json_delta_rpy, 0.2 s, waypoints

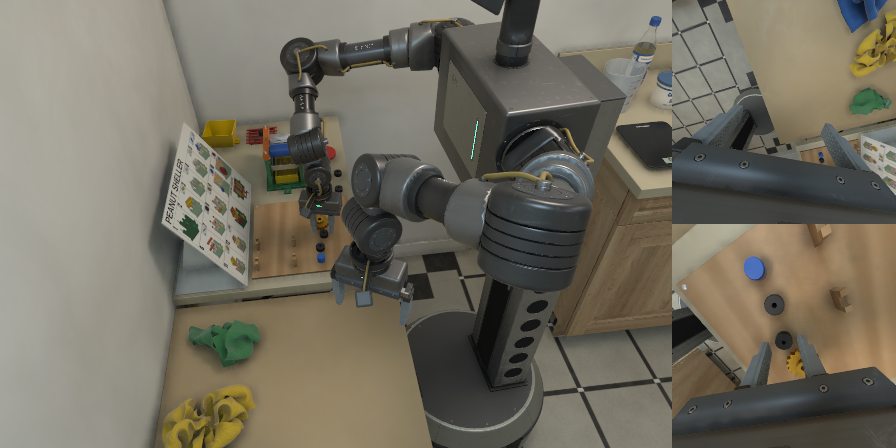R 438 -157 32, 0 0 -100, 95 -32 0, 37. L 401 340 313, 1 0 -100, 84 -54 0, 110. Base. Camera 508 874 1059, -7 -71 -70, -99 16 -6

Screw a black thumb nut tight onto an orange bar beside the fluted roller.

{"right": {"position": {"x": 0.1, "y": 0.1, "z": -15.1}}, "left": {"position": {"x": 0.0, "y": -0.2, "z": 0.1}}}
